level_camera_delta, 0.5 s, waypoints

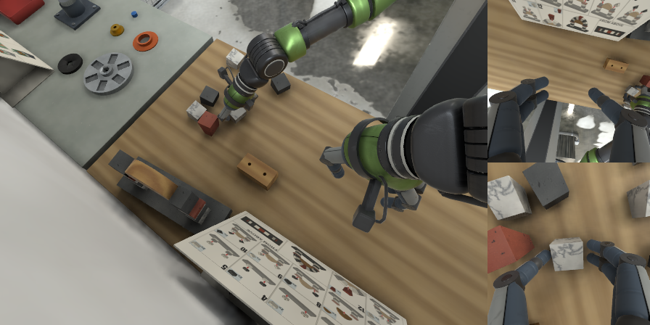R -113 710 492, -22 94 25, 75 0 67, 54, tips 0 -36 146, 12 35 146, -12 35 147. L 124 418 147, 7 99 9, -86 1 50, 60, tips 0 39 145, 12 -38 146, -12 -38 147. Base. Camera 739, -12 91 41, 99 13 0

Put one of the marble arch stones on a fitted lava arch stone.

R499507499500500500471t500519497i500485498m500484498 L500500500500500500499t500500500i500500500m500500500 B500500500
